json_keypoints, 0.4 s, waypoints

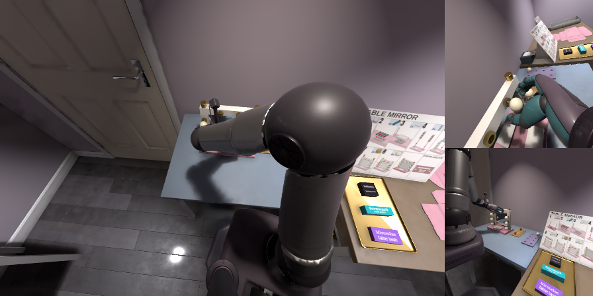R 455 283 238, 79 25 -56, 30 -95 0, 50, tips 15 14 124, 24 79 125, 6 80 125, -10 41 64, -22 40 58. Base. Camera 6 181 745, 49 19 -85, 36 -93 0
{"arm": {"points": [360.5, 253.4, 305.2, 444.5, 316.6, 237.6, 465.5, 249.3, 237.5], "thumb": [14.9, 14.1, 124.3], "index": [23.7, 79.5, 125.2], "middle": [6.3, 79.7, 124.8], "ring": [-9.8, 41.2, 63.8], "little": [-21.7, 39.8, 57.7]}, "base": [0.0, 0.0, 0.000]}

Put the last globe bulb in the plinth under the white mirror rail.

{"arm": {"points": [359.3, 192.1, 339.3, 431.6, 243.9, 254.8, 448.6, 195.6, 255.2], "thumb": [15.6, 24.3, 123.2], "index": [23.2, 74.3, 124.7], "middle": [6.3, 74.4, 124.8], "ring": [-9.8, 40.7, 64.9], "little": [-21.1, 39.2, 59.0]}, "base": [0.1, 0.1, 0.000]}
